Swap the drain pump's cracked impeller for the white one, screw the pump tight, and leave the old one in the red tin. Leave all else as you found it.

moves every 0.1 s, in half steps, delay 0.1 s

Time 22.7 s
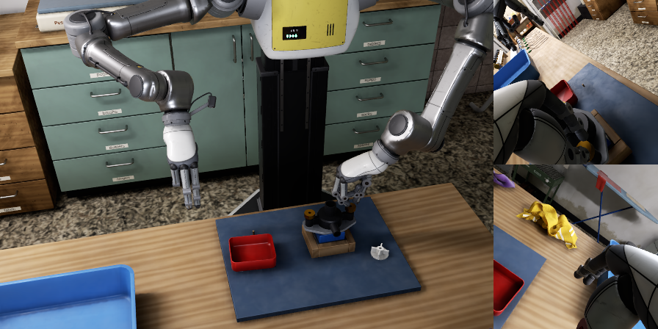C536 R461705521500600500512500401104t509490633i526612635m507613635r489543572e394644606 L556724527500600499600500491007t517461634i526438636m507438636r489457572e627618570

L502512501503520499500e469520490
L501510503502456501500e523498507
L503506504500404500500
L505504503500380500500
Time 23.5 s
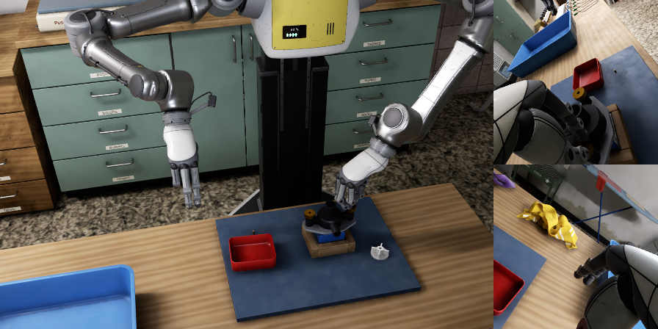C536 R461705521500600500512500401104t509490633i526612635m507613635r489543572e394644606 L556726527500600500583500556006t517461634i526438636m507439634r489457572e636620573

L505506504500374500500m501497502e463534480
L503506504500376500500
L503506504500376500500e413528468
L503506504501376498500
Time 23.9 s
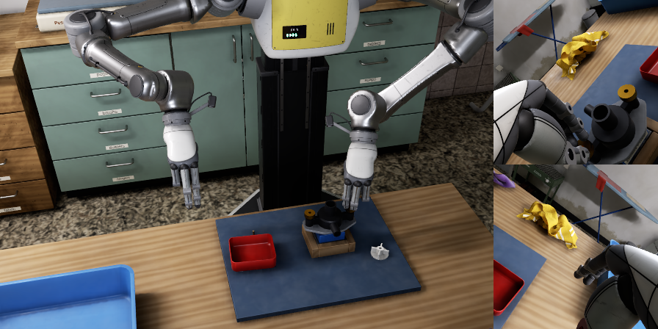C536 R461705521500600500512500401104t509490633i526612635m507613635r489543572e394644606 L556726527499600499508501600006t517461634i526438636m507439635r489457572e631626570

L503506504501376498500m500497503e404536474
L502506505503374499500
L502506505501384498500m499496503e417544487
L501506507501426498500
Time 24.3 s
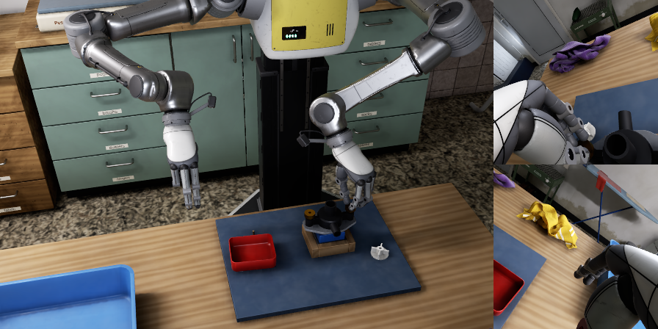C536 R461705521500600500512500401104t509490633i526612635m507613635r489543572e394645606 L556726526499600499427500568006t517461634i526438636m507440635r489457572e613633565

hold
L503506508m500495503
hold
L502504505m500494503
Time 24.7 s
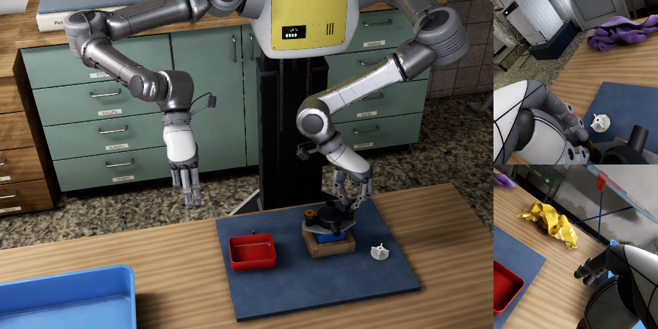C536 R461705521500600500512500401104t509490633i526612635m507613635r489543572e394644606 L556726527500600500409500541005t517461634i526438636m506440635r489457572e607636564

L503494504i500501499
L503486504500506500500m501493503
L504486502500548500500e528472502
L504492502500594500500m500501499e558462508
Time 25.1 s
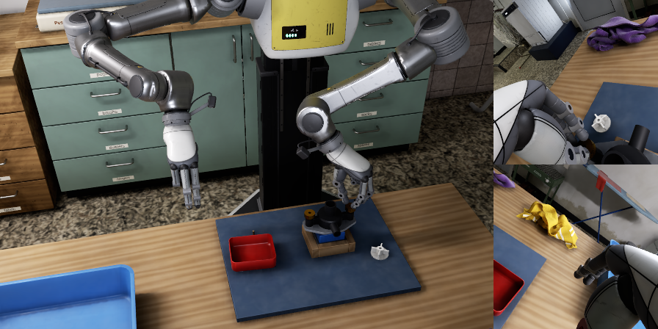C536 R461705521500600500512500401104t509490633i526612635m507613635r489543572e394644606 L556724527500600500410500543008t517461634i526438635m507435637r489457572e608635564

L505496504500618500500m500504498e584464515
L504498506501624503500
L502498505501624503500m500503499e597476528
L503496504499624502500e589474531
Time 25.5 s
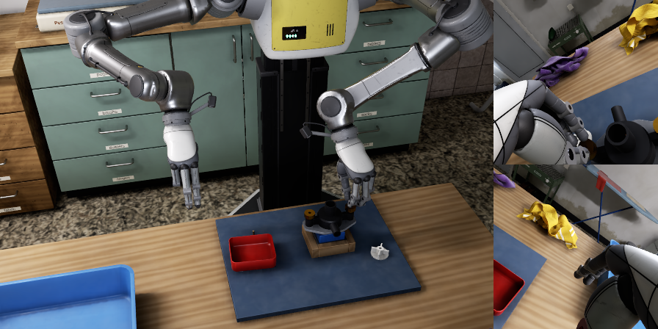C536 R461705521500600500512500401104t509490633i526612635m507613635r489543572e394645606 L556724527501600500465500594007t517461634i526439635m507437636r489457572e622628567

L503496504499624502500
L505498503501624503500e556474527
L506498501501624503500
L504496500501626503500
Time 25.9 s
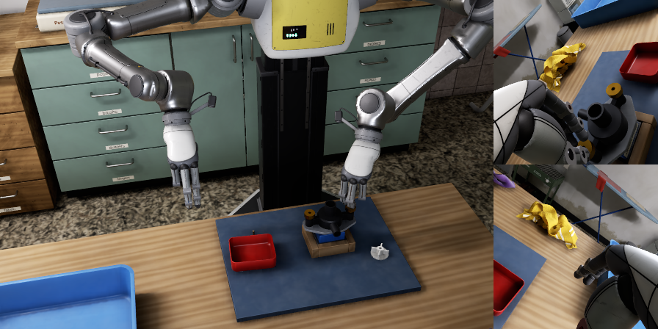C536 R461705521500600500512500401104t509490633i526612635m507613635r489543572e394644606 L556724527501600500551499586006t517461634i526439635m507438635r489457572e637622573

L503496499500624504500
L503496499501624503500e426486474
L503496499502624501500
L504500500503614499500
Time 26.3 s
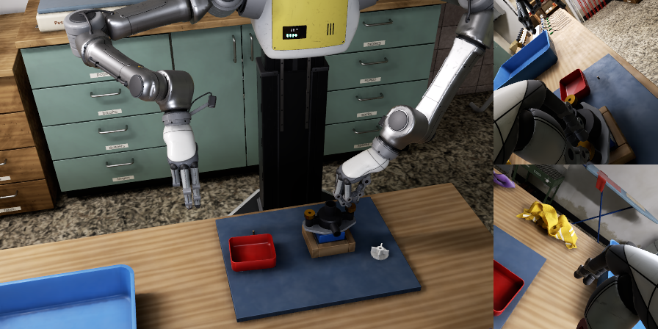C536 R461705521500600500512500401104t509490633i526612635m507613635r489543572e394644606 L556724527500600499599500513006t517461634i526439635m507438635r489457572e630615571

L504508502503572499500
L503514504502520501500
L503510504502456501500
L504506502500406500500
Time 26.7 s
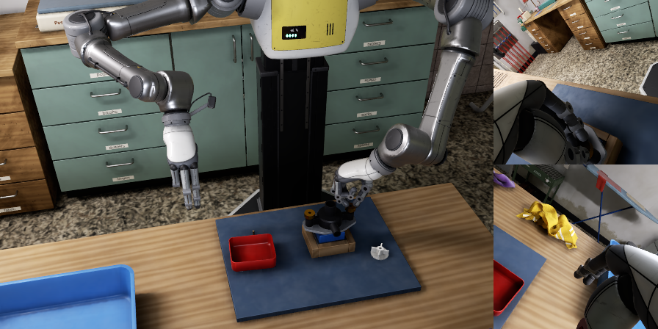C536 R460705521500600500512500401104t509490633i526612635m507613635r489543572e394644606 L556726527500600500592500461005t517461634i526439635m507439635r489457572e619620567

L504506502500380500500m500498501
L504506502500376500500m500498502
L503506504500376500500t500501500m500498502
L505506504500376500500e535548510
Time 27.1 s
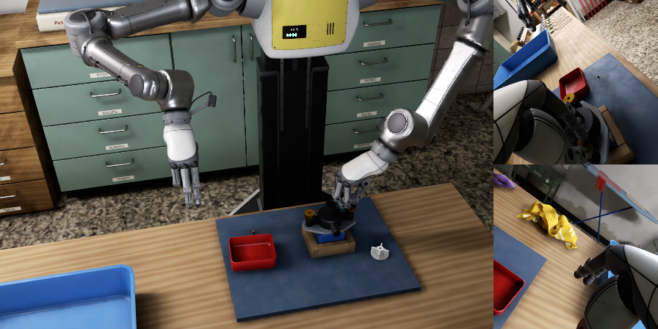C536 R461705521500600500512500401104t509490633i526612635m507613635r489543572e394644606 L556726527500600500593500536005t517460634i526439635m507439634r489457572e634618572

L505506504502374501500m500497502
L503506504502374501500m500498502e463544480
L503506504500374500500e437536470
L503506504501376498500
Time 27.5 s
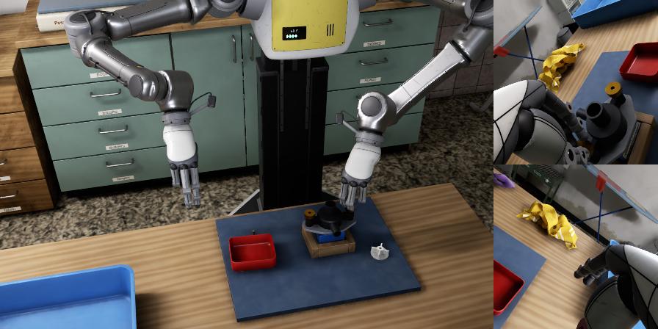C536 R460705521500600500512500401104t509490633i526612635m507613635r489543572e394644606 L556726527499600500530500595006t517461634i526439635m507439634r489457572e636626572

L503506504501376498500m500497502e406536469
L503506504501374498500m500497503e400538473
L503506504501374498500
L504504506501384498500m501496503e416542487
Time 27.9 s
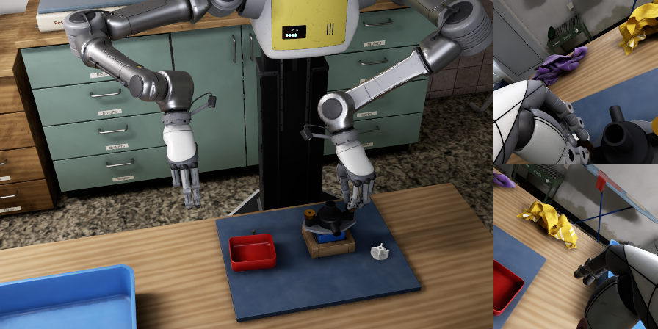C536 R461705521500600500512500401104t509490633i526612635m507613635r489543572e394644606 L556726526499600500444500583006t517461634i526438635m507439634r489457572e619633566

L503494508501426498500m501495503
L501486507501480498500
L503486504500544500500m500496502
L504490502500594500500m500500499
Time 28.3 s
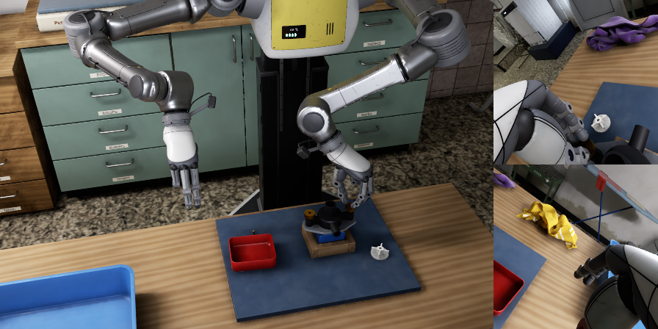C536 R461706521500600500512500401104t509490633i526612635m507613635r489543572e394644606 L556724527500600500410500543008t517461634i526438635m507436637r489457572e609637565

L505496504500618500500m499503498e579466515
L502498505499622502500e587462521
L502498505499624502500
L503496504499624502500e593474533
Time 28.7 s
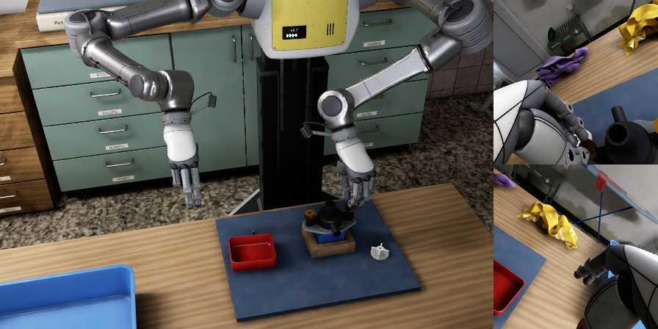C536 R461705521500600500512500401104t509490633i526612635m507613635r489543572e394644606 L556724527501600500465500594007t517461634i526438635m507437636r489457572e624630568

L505498503499624502500
L504496502501624503500e552470527
L504498502501624503500
L503494499500624504500
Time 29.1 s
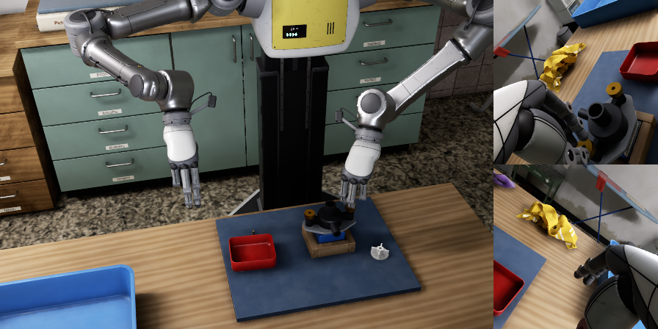C536 R461705521500600500512500401104t509490633i526612635m507613635r489543572e394644606 L556724527501600500551499586007t517461634i526438635m506438636r489457572e639624574

L503494499500624504500e441454481
L503496499501624503500
L504498502502624501500e416518467
L504498502502616501500e437562470
